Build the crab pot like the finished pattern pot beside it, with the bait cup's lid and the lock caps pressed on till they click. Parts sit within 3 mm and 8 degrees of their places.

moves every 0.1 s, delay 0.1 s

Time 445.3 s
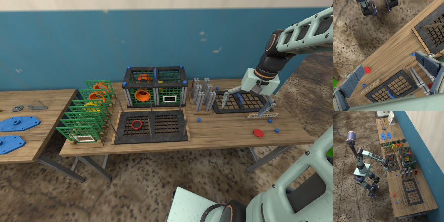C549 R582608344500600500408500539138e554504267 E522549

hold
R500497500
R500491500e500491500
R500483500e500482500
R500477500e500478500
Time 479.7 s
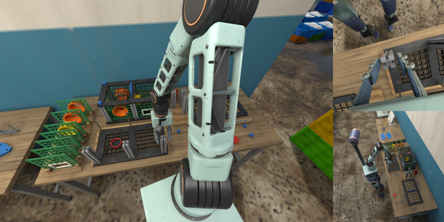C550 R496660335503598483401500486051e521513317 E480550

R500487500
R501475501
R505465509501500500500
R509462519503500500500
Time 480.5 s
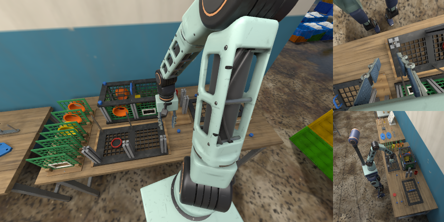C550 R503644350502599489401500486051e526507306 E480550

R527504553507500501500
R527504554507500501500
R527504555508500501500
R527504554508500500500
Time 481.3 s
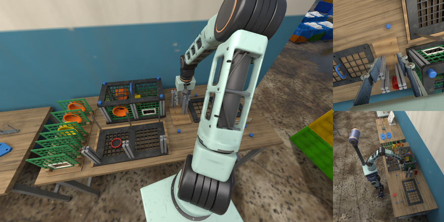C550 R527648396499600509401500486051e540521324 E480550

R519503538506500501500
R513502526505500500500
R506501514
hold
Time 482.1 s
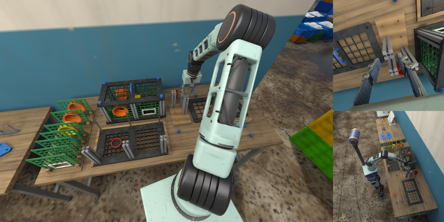C550 R537649414498598517401500486051e544529331 E480550

R500518500
R500523500e505512508
R500523500e505512508
R500517500e502509507
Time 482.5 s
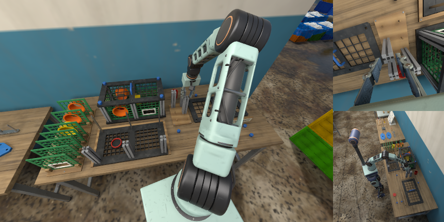C550 R536655414498598517401500486045e545532333 E480550

R500511500e500505504
Re500502502
hold
hold
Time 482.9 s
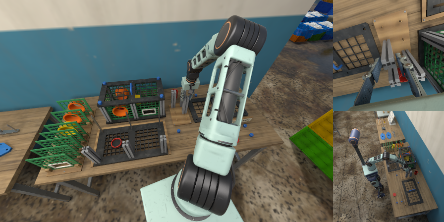C550 R537661414498598517401500486045e546535336 E480550

R499500500500500500473
hold
R500500500
hold
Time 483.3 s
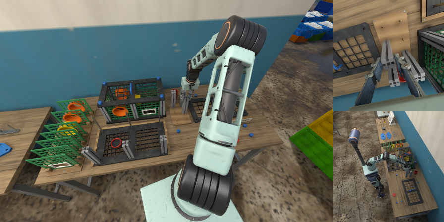C550 R536661414498598517401500486032e546535336 E480550

hold
hold
hold
hold
R500486500
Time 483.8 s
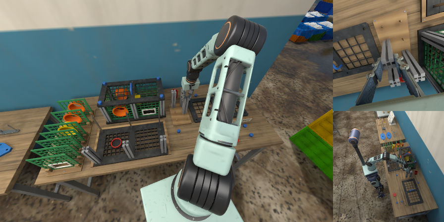C550 R536661414497598517401500486031e546535336 E480550

R500471500
R499454499
R496443499
R490438498
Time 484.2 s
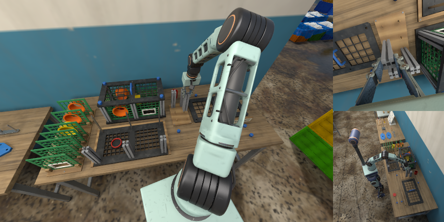C550 R536649414498598517401500486031e545529331 E480550

R485440496
R477443493
R469448490
R460456488
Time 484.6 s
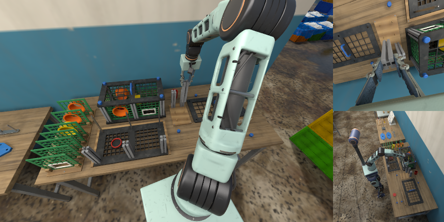C550 R530623412498598517401500486031e540518320 E480550

R453464485
R447473483e483489486
R444481482
R442490482
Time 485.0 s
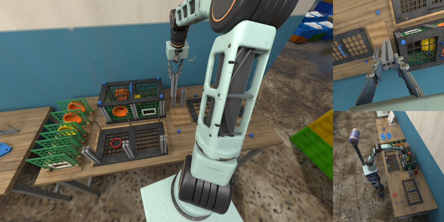C550 R510606406498598518401501486031e531511312 E480550

R440495481
R440499481
R440501481
R440503481
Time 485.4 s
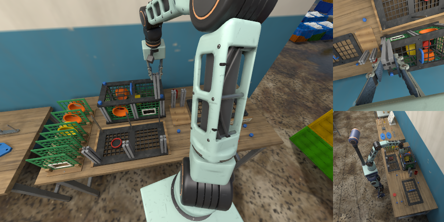C550 R483603398498598517401501486031e522509310 E480550

R439502481
R440502481
R441502481
R440502481e476511510
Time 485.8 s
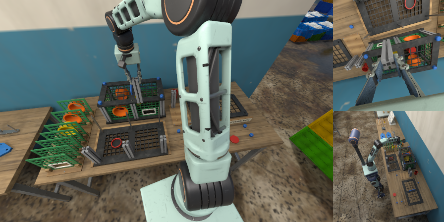C550 R457604390498599517401501486031e511511313 E480550

R440502481
R441502481
R440502481
R441502481
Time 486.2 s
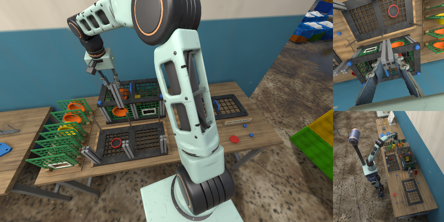C550 R430605382498599517401501486031e498517317 E480550

R441502481
R442502481
R444502482
R457502486
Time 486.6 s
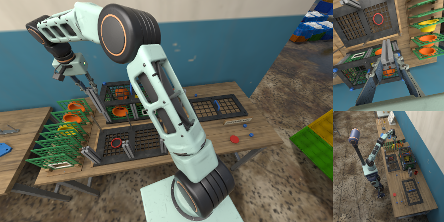C550 R404606374498599516401501486031e481527319 E480550

R471501491
R485500496
hold
R500499500
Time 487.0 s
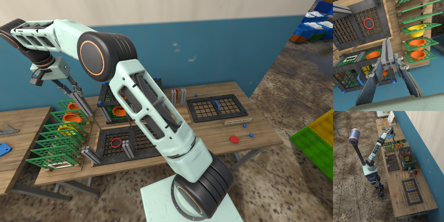C550 R390607370498599517401500486031e469535318 E480550

hold
hold
hold
R500506500
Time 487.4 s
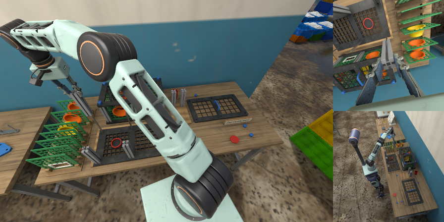C550 R389607370498599517401500486031e470535318 E480550

R500512500
R500515500
R500514500
R501516500e502504505
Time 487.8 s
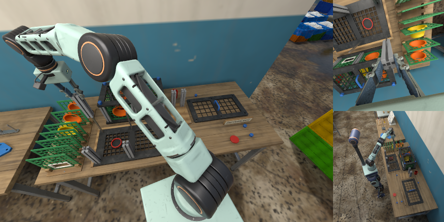C550 R389612370498599517401500486031e469536319 E480550

R500519500
R500530500
R500540500
R500548500
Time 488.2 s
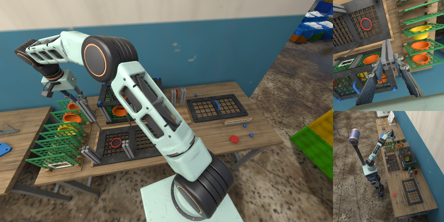C550 R389623370498599517401500486032e469538321 E480550

R500551500
R500552499
R501550499
R501542499e494518508
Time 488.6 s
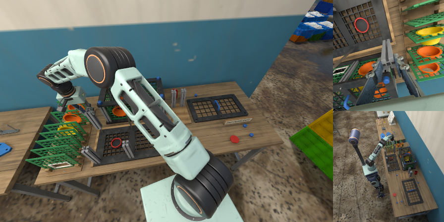C550 R389646370498599517401500486032e466544323 E480550

R500531500
R500521500
R500512500
R500505500
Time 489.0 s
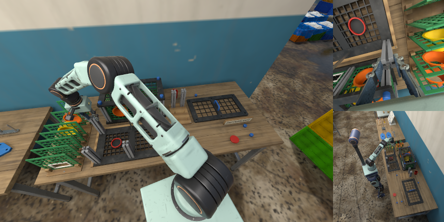C550 R390659370498599517401500486031e464551326 E480550

hold
hold
R500500500
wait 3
R500500500500500500519
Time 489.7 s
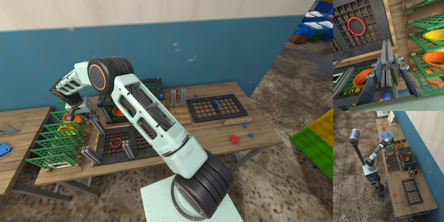C550 R389659370498599517401500486031e464552326 E480550

hold
hold
hold
R500496500
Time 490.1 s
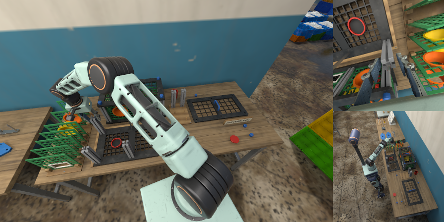C550 R390659370497599517401500486051e464552326 E480550

R500484500
R503469501
R509456504
R520455510499500500500
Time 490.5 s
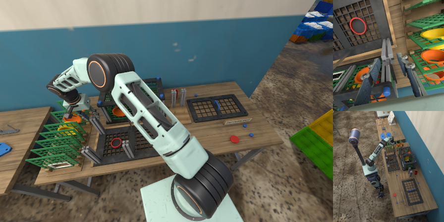C550 R390652370497599517401500486051e465548325 E480550

R537471519498500500500
R551488526497500499500
R555497528e537485515
R555499528498500499500
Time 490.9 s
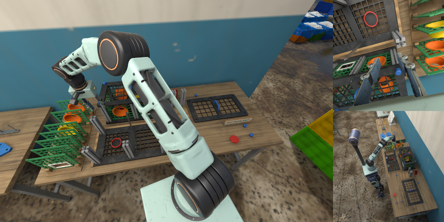C550 R405639377497599515401499486051e477537327 E480550

R555501527497500499500
R556501528
R555501528498500499500
R555500528497500499500
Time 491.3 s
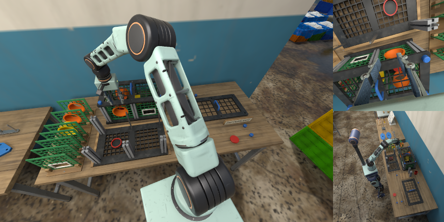C550 R430639389498599512401500486051e493532331 E480550

R554501527
R555501528498500499500e532502510
R555500527498500499500
R556501529498501500500
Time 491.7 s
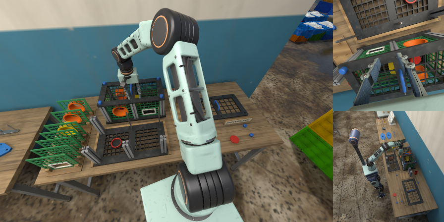C550 R454639401499600508401500485051e507531336 E480550

R554501527497500500500
R555501528497500499500
R555501528
R555501528498500499500
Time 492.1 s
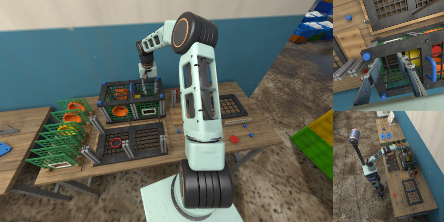C550 R478639413499600504401499486051e519534340 E480550

R554500527498500499500e524518512
R554503527498500499500
R551509525
R542516521499500499500
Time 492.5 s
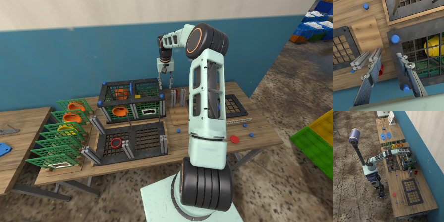C550 R503640424499600501401500486051e530542344 E480550

R523522512
R508521505
R502511501
R500503500
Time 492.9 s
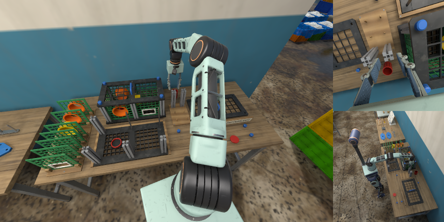C550 R515648430500600500401500486051e534551349 E480550

hold
hold
R500509500500500500494
R500518500
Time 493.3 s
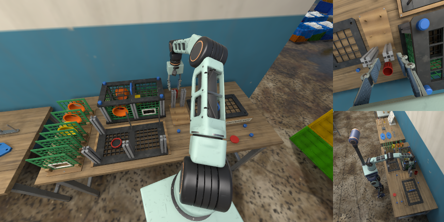C550 R515649430500600500401500486051e534551349 E480550

R499523500
R499521500
R500517500
R500511500
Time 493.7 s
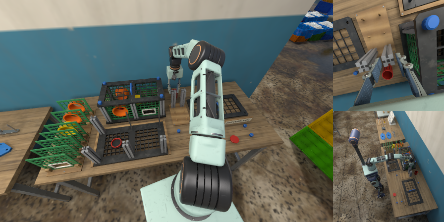C550 R515658430500600500401500486045e533555351 E480550

R500505500
hold
hold
R500500500500500500474
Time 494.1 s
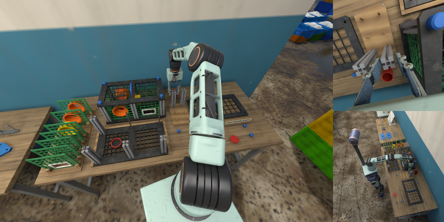C550 R515661430500600500401500486045e533557351 E480550

hold
hold
hold
hold
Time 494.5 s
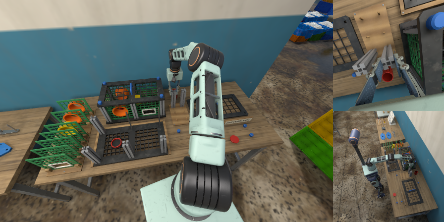C550 R515661430500600500401500486032e533557351 E480550

hold
hold
hold
R500486500
R500470500
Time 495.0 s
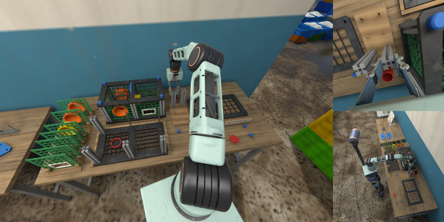C550 R515660430500600500401500486031e533557351 E480550

R500453500
R499442500e501478490
R497436499
R495437496
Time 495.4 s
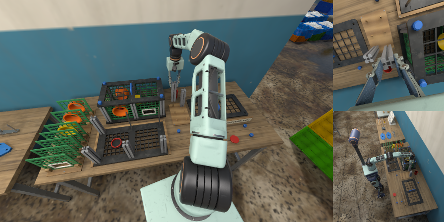C550 R515638430500600500401500486031e533548347 E480550

R487439491
R480442486
R471451479
R463459474
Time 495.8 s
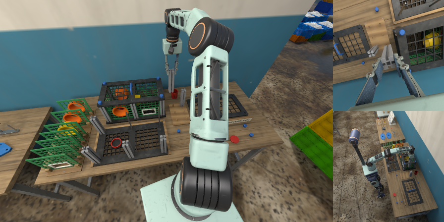C550 R508612426500600501401500486031e530537341 E480550

R457470469
R453481466e488478481
R449492463e488481482
R449499463
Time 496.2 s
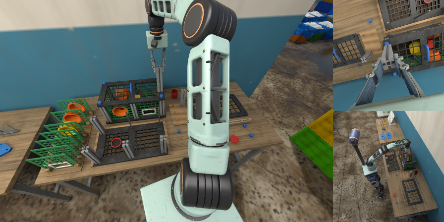C550 R488601412501600501401501486031e524526332 E480550

R449504463
R449506463
R450508464
R449508463
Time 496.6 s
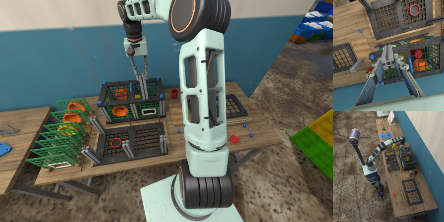C550 R465603396501600500401501486031e516519325 E480550

R450507464
R453506467e482501497
R463505474
R475504481
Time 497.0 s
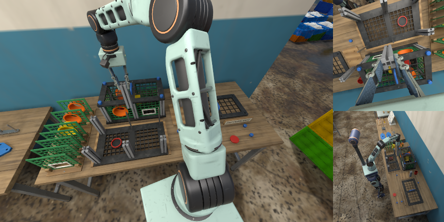C550 R444606381501600500401501486031e507518322 E480550

R487502490
hold
hold
hold
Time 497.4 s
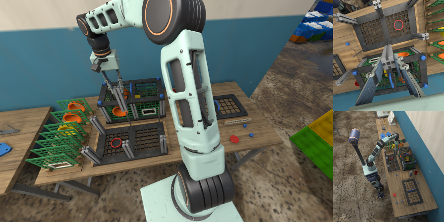C550 R439607377500600500401500486031e504519321 E480550

R500505500
R500512500
R500515500
R500514500
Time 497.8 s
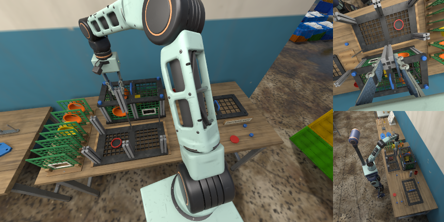C550 R439610377500600500401500486031e504519322 E480550

R500516500
R500520500
R500531500
R500541500
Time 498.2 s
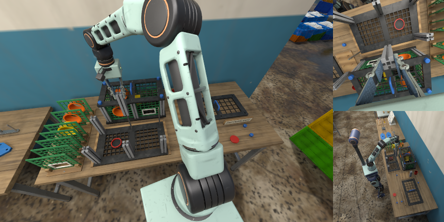C550 R439619377500600500401500486031e503521324 E480550

R500548500
R501550500e495518517
R501550500
R501549500
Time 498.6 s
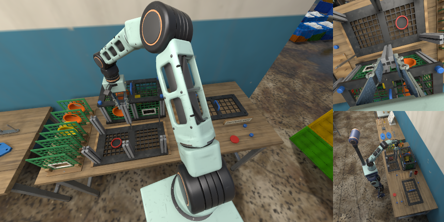C550 R439641377500600500401500486032e501527330 E480550

R500540500
R500530500
R500519500
R500512500
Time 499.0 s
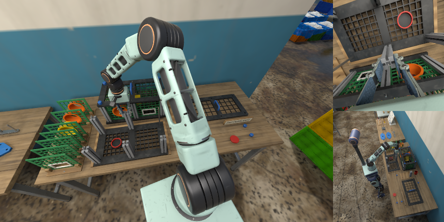C550 R439657377500600500401500486031e497535336 E480550

R500505500
hold
hold
R501500500500500500518
hold
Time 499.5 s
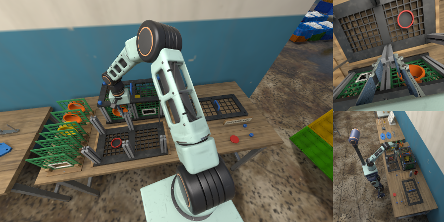C550 R439659377500600500401500486031e496536337 E480550

hold
hold
hold
hold
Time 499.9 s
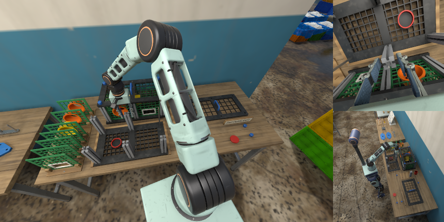C550 R439659377500600500401500486050e496536337 E480550

R499493500
R499481500
R503466502500500500503
R509454505e518480489
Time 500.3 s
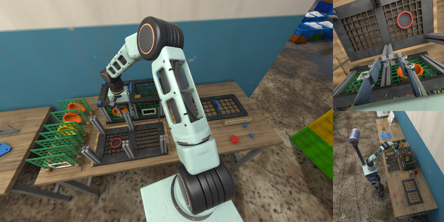C550 R439653377500600500401500486050e497534335 E480550

R522458513
R538474524
R548489530
R551498532
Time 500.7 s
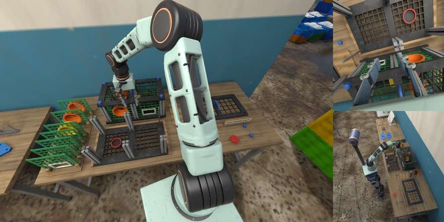C550 R451639385500600500401500486053e506527332 E480550

R552501532
R552501531
R552501531e528507509
R552501532
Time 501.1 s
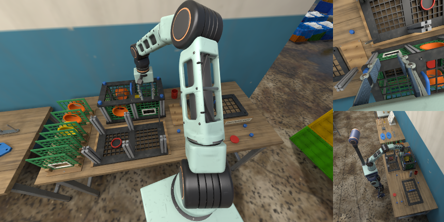C550 R474638398500600500401500486053e518528334 E480550

R553501532
R552501532
R551501532
R552501532
